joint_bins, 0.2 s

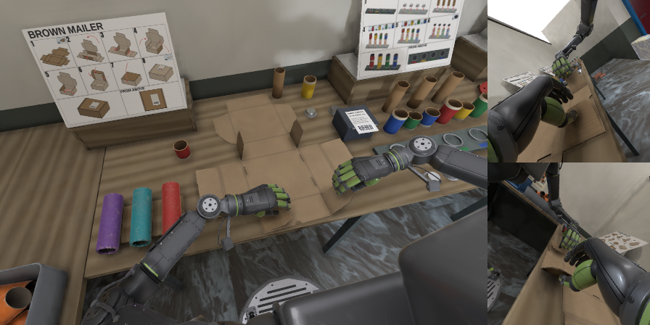R joints 34 70 -53 108 139 -56 -87, 348 -175 73, -2 52 -85, -2 85 52, 28, tips 15 24 124, 21 68 125, 4 68 125, -12 69 122, -27 71 109. L joints 28 46 -54 108 122 -41 -78, 348 20 36, 1 -64 -77, -1 77 -64, 24, tips 15 -29 124, 21 -68 125, 4 -68 125, -12 -68 122, -28 -70 109. Torso joints 383. Base. Camera 82 173 686, 58 -10 -81, -21 -98 -3

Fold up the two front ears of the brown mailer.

144 119 121 143 112 142 157 72 128 128 128 128 128 128 128 128 128 128 128 128 128 128 128 128 128 128 128 128 128 128 120 128 129 128 128 128 128 128 128 128 128 128 128 128 128 128 127 128 128 128
